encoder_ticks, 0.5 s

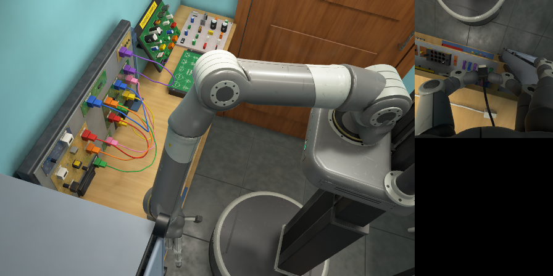R joints -22 77 17 92 144 -33 154, 445 279 797, -11 -10 -99, -24 97 -8, 15, tips 0 -21 158, 30 105 171, 0 17 160, -30 113 166. Torso joints 992. Base. Camera 342 651 1946, 8 -56 -83, -95 -31 11
1795,2920,2243,3090,3689,1677,3798,15,0,-21,158,30,105,171,0,17,160,-30,113,166,992,0,0,2048

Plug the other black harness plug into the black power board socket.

1830,2893,2293,3099,3699,1588,3711,0,0,-9,151,30,99,174,0,-3,149,-30,105,171,992,0,0,2048
